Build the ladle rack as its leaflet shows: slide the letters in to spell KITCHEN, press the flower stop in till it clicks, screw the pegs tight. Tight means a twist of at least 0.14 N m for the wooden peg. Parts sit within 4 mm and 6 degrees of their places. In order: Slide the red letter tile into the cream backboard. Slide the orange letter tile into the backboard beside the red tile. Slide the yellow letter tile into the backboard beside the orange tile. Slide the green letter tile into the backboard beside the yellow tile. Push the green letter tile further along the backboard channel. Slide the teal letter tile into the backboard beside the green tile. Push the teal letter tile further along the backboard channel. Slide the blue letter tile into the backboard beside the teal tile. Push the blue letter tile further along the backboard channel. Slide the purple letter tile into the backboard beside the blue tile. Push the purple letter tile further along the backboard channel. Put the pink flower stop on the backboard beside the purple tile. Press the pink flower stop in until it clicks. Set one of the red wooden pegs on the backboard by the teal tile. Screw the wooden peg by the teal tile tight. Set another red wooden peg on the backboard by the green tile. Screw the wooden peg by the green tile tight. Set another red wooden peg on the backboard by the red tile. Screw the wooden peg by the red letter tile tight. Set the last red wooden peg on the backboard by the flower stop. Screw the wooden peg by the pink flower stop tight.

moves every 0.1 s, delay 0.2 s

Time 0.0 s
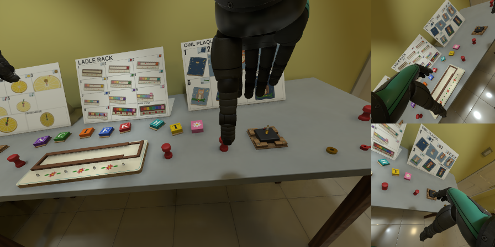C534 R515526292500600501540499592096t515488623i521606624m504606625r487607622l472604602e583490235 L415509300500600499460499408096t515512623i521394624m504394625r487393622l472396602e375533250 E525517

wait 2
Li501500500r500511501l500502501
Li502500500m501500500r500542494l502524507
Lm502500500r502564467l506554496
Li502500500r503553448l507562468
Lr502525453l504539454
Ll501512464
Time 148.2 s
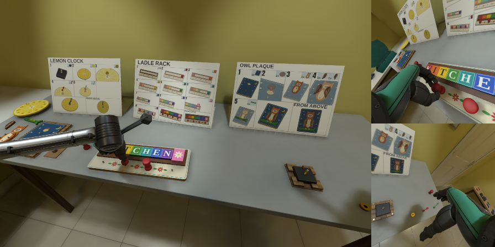C539 R620554292500600500584500554096t515488623i521606624m504606625r487607622l472604602e628532202 L443605330499600503565503424020t516472625i524436626m506438625r490457556l478458551e385544270 E511532

L497503500
L498503500
L499503500
L500503500
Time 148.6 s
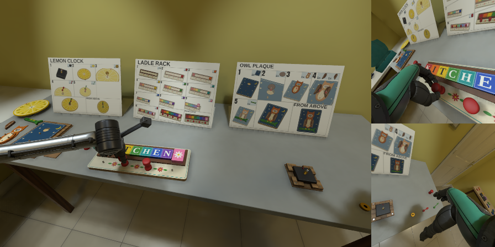C539 R620554292500600500584500554096t515488623i521606624m504606625r487607622l472604602e628532202 L443606330499600503565503424020t516472625i524436626m506438625r490457556l478458551e385544269 E511532

L501503500
hold
hold
L500501500500523501500t502484495i499511497m500504499
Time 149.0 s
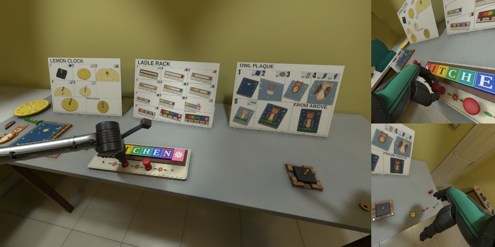C539 R620554292500600500584500554096t515488623i521606624m504606625r487607622l472604602e628532202 L443607330499600503565503424020t516472624i524436626m506438625r490457556l478458551e385544269 E511532

L500501500499546502500t502478492i498514495m500507497
L499501499499558503500t503476491i498515495m500508497
L499501499499559502500t502477492
L499501498499553502500t502477492i497516494m499509497
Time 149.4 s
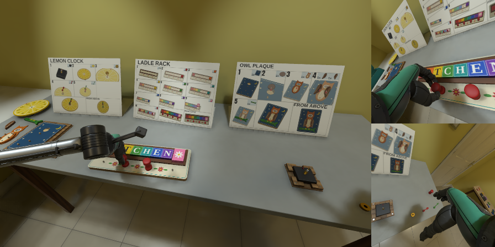C539 R620554292500600500584500554096t515488623i521606624m504606625r487607622l472604602e628532202 L443607330499600502520502402018t516471624i524436626m507438625r490457556l478458551e378540258 E511532

L499501498499546501500
L499501498499542501500
L499501499500540501500
L499501499500539501500
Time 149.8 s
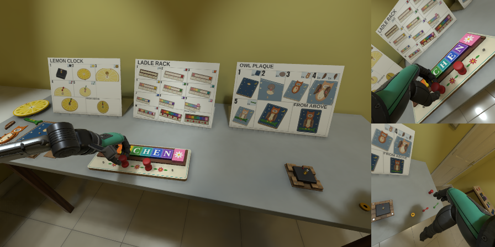C539 R620554292500600500584500554096t515488623i521606624m504606625r487607622l472604602e628532202 L443607330498600502454501411018t516470624i523436626m506438625r490457556l478458551e375535248 E511532

L499501499499539501500
L499502499499541501500
L500501499499544501500
L500501499498548501500
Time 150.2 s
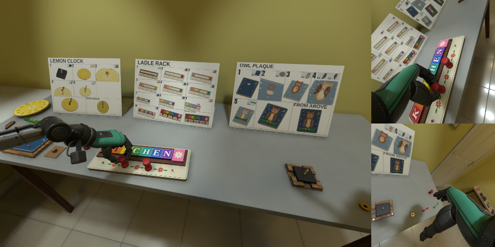C539 R620554292500600500584500554096t515488623i521606624m504606625r487607622l472604602e628532202 L443607330498600503414500449018t516471624i523436625m506439625r490457556l478458551e376536251 E511532

L500502499498554502500e516511538
L501502499499558502500t500477492m500507497
L501501498499559502500
L501501498498548502500t500487497i499508498m500504499
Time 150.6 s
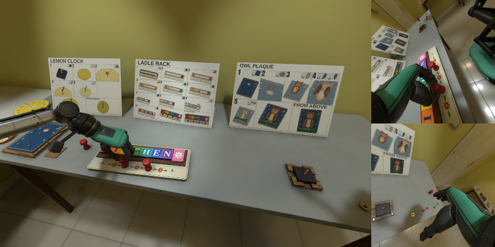C539 R620554292500600500584500554096t515488623i521606624m504606625r487607622l472604602e628532202 L443608330499600504402498520018t516471624i523436625m506439625r490457556l478458551e382541265 E511532

L500501499t501498500i500501500m500501500
L499501500500495501500t501500500i500498500m500499500
L498502500501467500500t501500499i500498500m500498500
L498501500501449499500t501501499i500497500m500497500
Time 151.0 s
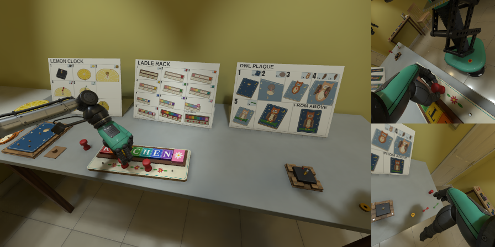C539 R620554292500600500584500554096t515488623i521606624m504606625r487607622l472604602e628532202 L443608330499600503416498554021t516473625i523436625m506438625r490457556l478458551e387544273 E511532

L498500499501442498500t501502500i500497500m500497500
L498499500501443498500t500507500i500492500m500490500r500502502l500501501
L499499500501448498500t499507500i500492500m500488500r500502506l501502505
L499499500502453498500t499505500i500495500m501490500r500500505l500501504
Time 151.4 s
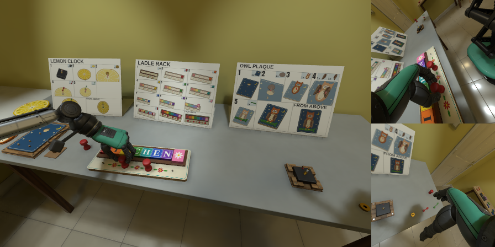C539 R620554292500600500584500554096t515488623i521606624m504606625r487607622l472604602e628532202 L443608330498600502402498483029t516476624i523431625m506433625r490458556l478459551e379539258 E511532

L500499500502457498500m501497500r500501503l500501503
L500499499502460498500r500500502l500500502
L500499499501462498500r500500502
L500499500501462498500m500501500r500500502
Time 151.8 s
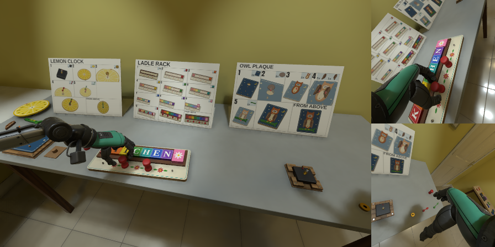C539 R620554292500600500584500554096t515488623i521606624m504606625r487607622l472604602e628532202 L443608330498600502430500428041t515481624i523426625m506425625r490459561l478460555e376535249 E511532

L501499500501460498500r500500502l500500502
L501499501502458499500t500498500i500502500m500502500r500501503l501501503
L500500501502452499500t500497500m500501500
L501500501502446498500t500489498i500505499m500505499r499500500l501500500e513515536
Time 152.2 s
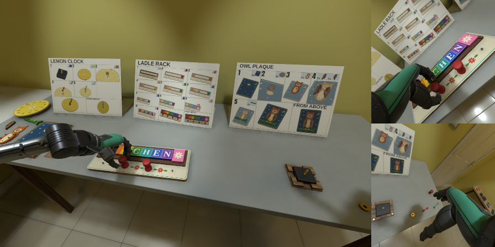C539 R620554292500600500584500554096t515488623i521606624m504606625r487607622l472604602e628532202 L443608330499600502479502402040t515481624i523426625m506426625r490459564l478461558e376536250 E511532

L501500500501442498500t500497500i500504500m500504500r500500501l500500501
L501498501501444499500t500493500i500509500m500509500
L501500499500462500500t501500500i500503500m500502500l500500501
L500500499500483501500t501489498i500503499m500503499r500500498l500500499
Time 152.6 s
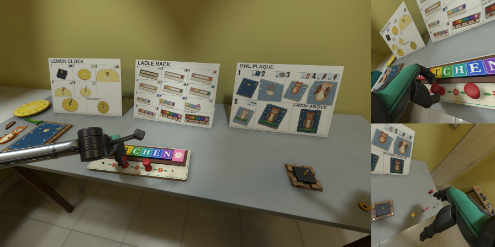C539 R620554292500600500584500554096t515488623i521606624m504606625r487607622l472604602e628532202 L443608330500600503553503415029t515476624i523432625m507431625r490460566l479461559e382543266 E511532

Lt502479493i499506497m499506496r500500497l501500497
Lt503473491i499509497m499509496
Lt502478492r500500497l501499497
Lt502476492i498514496m500511497r500500497
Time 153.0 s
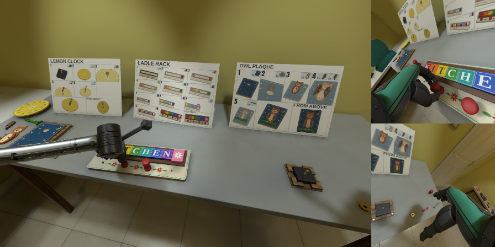C539 R620554292500600500584500554096t515488623i521606624m504606625r487607622l472604602e628532202 L443608330499600503565504424020t515469623i523434624m506435623r490460564l479461557e385544270 E511532

L500499501499507500500l500500498
L500500501499528501500t502481494i498512497m500509498r500500497l500500498
L499500501499548501500t502484495i499509498m500507498l500500498
L499500499499558502500t502483495r500499497l500499498
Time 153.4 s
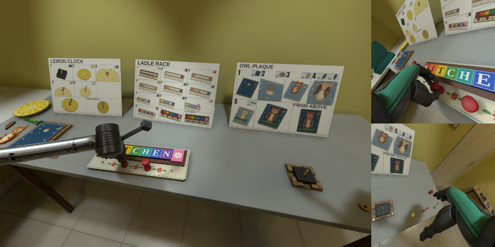C539 R620554292500600500584500554096t515488623i521606624m504606625r487607622l472604602e628532202 L443608330499600503552503415019t515470623i523435625m506436624r490460561l479460555e383543266 E511532

L499501498499557502500t502479493i499511497m500508497l500499498
L500501498499551502500t501477491i498513495m500509496r500499498l500499498
L500501499499545501500t501475490i498515495m500511495
L500501499499541500500r499499499l500499499
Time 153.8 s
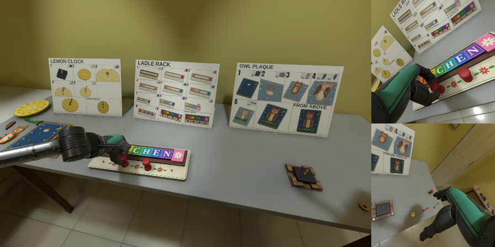C539 R620554292500600500584500554096t515488623i521606624m504606625r487607622l472604602e628532202 L443608330498600502478502402019t516469624i524435625m506436624r490459558l479459552e376537251 E511532

L500501499499539500500i498514496m500510496r499499499
L500501499499539501500
L500501499499539501500
L501501499499542501500r500499499
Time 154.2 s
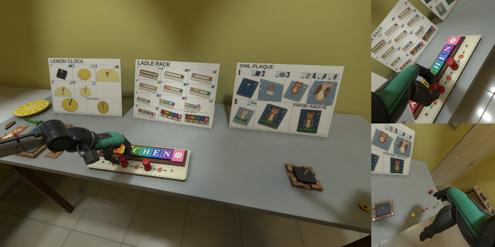C539 R620554292500600500584500554096t515488623i521606624m504606625r487607622l472604602e628532202 L443608330498600503429501429019t516469623i524435625m506436624r490458557l478458551e376536249 E511532

L501501499499545501500
L501501498499549502500
L502501498499554502500e516510538
L502501498498558502500
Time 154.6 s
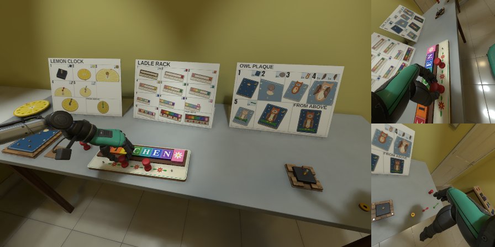C539 R620554292500600500584500554096t515488623i521606624m504606625r487607622l472604602e628532202 L443608330499600503401500483019t515469624i523435625m506436624r490457556l478458551e378539257 E511532

L502501498498560503500t502476491i498512496
L502501498499544502500t501488496i499506498m500504498
L501501498499519502500t500499500i500499500m500499500
L500501499500489501500t499500500m500498500
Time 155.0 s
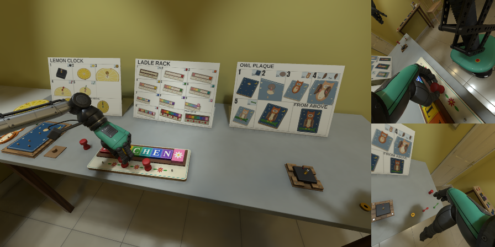C539 R620554292500600500584500554096t515488623i521606624m504606625r487607622l472604602e628532202 L443608330500600503417499555019t516471624i523436625m506437623r490457556l478458551e387542273 E511532

L499501499500463500500t499500500i500498501m500497501
L498500500501447499500t500500499i500497500m500497500
L498500500501442499500t501502499i500496500m500496500
L499499500501445498500t501509500i500492500m500492501r500502503l500500502
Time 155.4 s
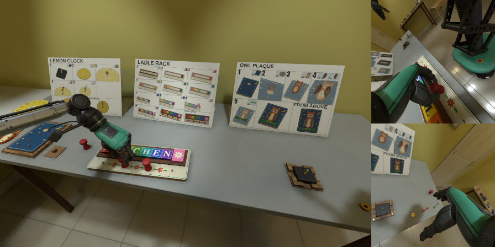C539 R620554292500600500584500554096t515488623i521606624m504606625r487607622l472604602e628532202 L443608330499600503402498518024t514473624i523433625m506434624r490457556l478458551e382541265 E511532

L499499500501450498500t500508501i500492500r500502506l500501503
L499499500502454498500i500496500r500502506
L500499500502458499500r500500503l501502505
L500499499501461499500r500500502l500501503
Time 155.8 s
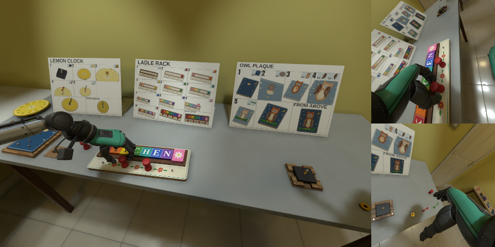C539 R620554292500600500584500554096t515488623i521606624m504606625r487607622l472604602e628532202 L442608330498600502414500448040t515480624i523425625m506426625r490460561l478459554e376537252 E511532

L501499500501462498500r500500502l500500503
L500499500502461498500l500500502
L501499500502459499500r500500502
L501499501501457499500t500496500i500502500m500503500r500500503l501501502
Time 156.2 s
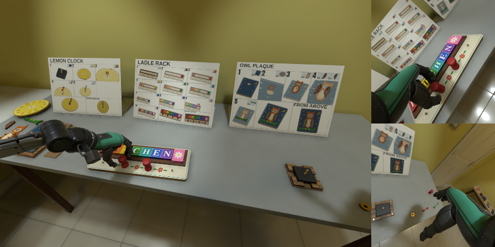C539 R620554292500600500584500554096t515488623i521606624m504606625r487607622l472604602e628532202 L443608330499600502454501411040t515481624i523426625m506426625r490460563l478460558e375535248 E511532

L501499501501451498500i500501500m500501500r500500502
L500500501501445498500t501488498i500505500m500505499r500500499l501500499e514514538
L501500501501442499500t500496500m500504500r500500501l500500501
L501498501501447500500t500493500i500509500m500509500r500500501
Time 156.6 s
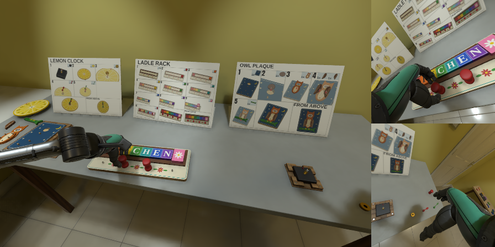C539 R620554292500600500584500554096t515488623i521606624m504606625r487607622l472604602e628532202 L443608330501600502520502402033t515476624i523427625m506428625r490460566l479461559e378539257 E511532

L501499499501466500500t501500500i500503500m500502500r500500501l500500501
Lt501489497i500503499m500502498r500500498l500500498
Lt502480493i499506498m500505497r500500497l501500497
L499500500499500501500t503473490i499509497m500509496r500500497
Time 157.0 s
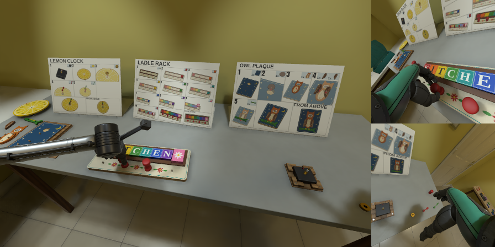C539 R620554292500600500584500554096t515488623i521606624m504606625r487607622l472604602e628532202 L443608330500600504565503424024t515473624i523434625m506434624r490460566l479461559e384544269 E511532

Lt503477492i499510497r500500497l501499497
Lt503476491i498513496m500511496r500500497
Lm499512496r500500497l500500498
L499500501500510500500t503475491i498514496r500500497l500500498
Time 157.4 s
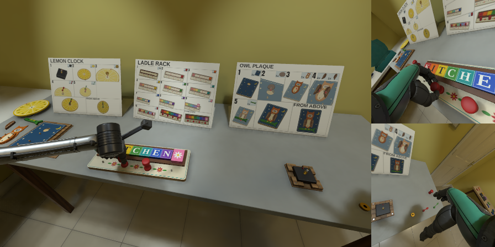C539 R620554292500600500584500554096t515488623i521606624m504606625r487607622l472604602e628532202 L443608330499600503565503424019t515468623i524434624m506435623r490460562l479460556e385544270 E511532

L499500501499532501500l500500498
L499501500499551502500r500499497l500499498
L499501499499559503500
L499501499499557502500t502475490l500499498
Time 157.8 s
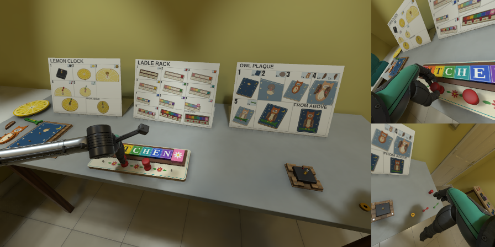C539 R620554292500600500584500554096t515488623i521606624m504606625r487607622l472604602e628532202 L443608330499600502531502405018t516469623i523435625m505436624r490460559l479460553e380541261 E511532

L499501499499550501500
L500501499499544501500t501475490r500499499
L500501499499541501500
L500501499499539501500
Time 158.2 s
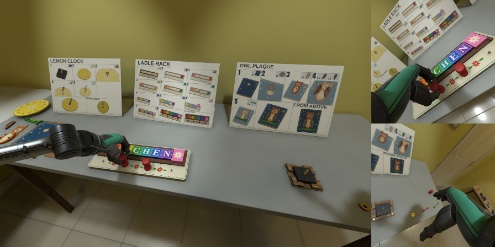C539 R620554292500600500584500554096t515488623i521606624m504606625r487607622l472604602e628532202 L443608330498600502461501408018t516468623i524434625m505436624r490459557l478459552e375536249 E511532

L501501499500538500500r499499499l500499499
L501502499499539501500
L501501499499542501500
L502501498499545501500
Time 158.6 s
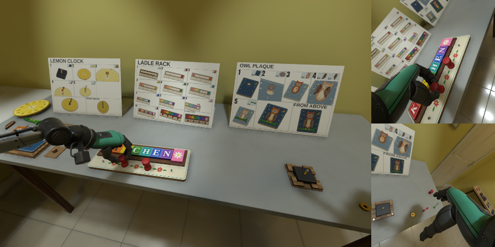C539 R620554292500600500584500554096t515488623i521606624m504606625r487607622l472604602e628532202 L442608330498600503419500442018t515468623i524435625m505436624r490458556l478458551e376536250 E511532

L502501498498551501500
L503502498498556502500e518511541
L503502498498559502500
L503501498498558502500t501478492i498511497m501509497r500499500
